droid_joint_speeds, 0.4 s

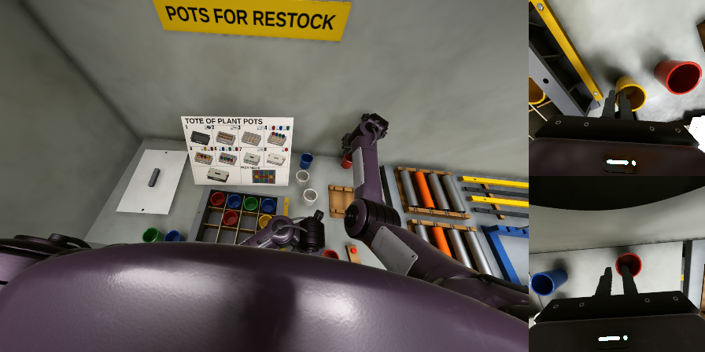R joints 38 -3 11 52 30 -75 -38, 663 -291 99, 22 0 -98, 0 -100 0, 18. L joints -4 -1 -51 97 -38 -96 -121, 244 -95 64, 0 -1 -100, -50 -86 1, 6. Torso joints 878. Base. Camera 122 7 752, 50 7 -86, 13 -99 0

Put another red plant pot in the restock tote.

[0.00, 0.00, 0.00, 0.00, 0.00, 0.00, 0.00, 0.84, -0.20, -0.08, 0.15, 0.35, 0.05, -0.33, -0.23, 1.00, 0.001, 0.000, 0.000, 0.000]
